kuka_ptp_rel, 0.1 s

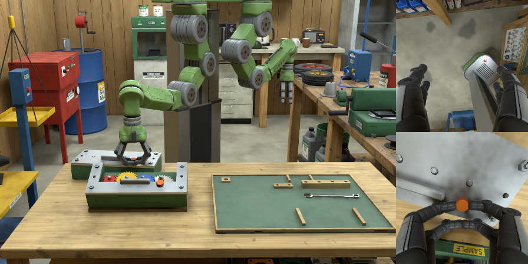R joints 74 -29 72 64 129 136 -6, 178 -544 924, 0 -1 -100, 49 87 -1, 16, tips 18 -15 128, 18 17 128, -18 5 126, -18 -6 126. L joints 92 -50 77 90 71 -161 110, 68 471 976, 0 0 -100, 66 -76 0, 126, tips 18 74 147, 18 -74 147, -18 -74 147, -18 74 147. Torso joints 776. Base. Camera 1361 -1325 1498, -70 64 -31, 68 74 0

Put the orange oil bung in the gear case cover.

R: PTP_REL {A1 -0.01, A2 -0.49, A3 1.07, A4 0.01, A5 -0.70, A6 1.01, A7 -0.69}
R: GRIP(1.4)
L: PTP_REL {A1 0.05, A2 0.22, A3 -0.04, A4 -0.22, A5 0.01, A6 0.00, A7 -0.05}
